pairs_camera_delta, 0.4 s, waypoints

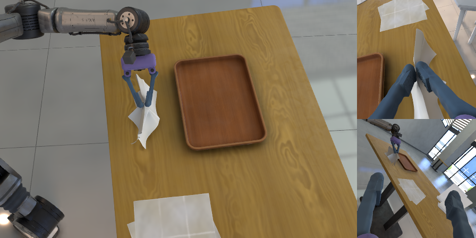R -398 360 657, 62 -63 47, 74 25 -63, 100. L -90 -43 1117, 12 99 8, -99 13 -8, 2. Camera 1769, 0 -53 -85

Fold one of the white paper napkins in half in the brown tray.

R: position x=+0 y=+0 z=+0 | L: position x=+15 y=-21 z=-25 rotation rx=+3.4 ry=-0.2 rz=+0.1 grip=+3
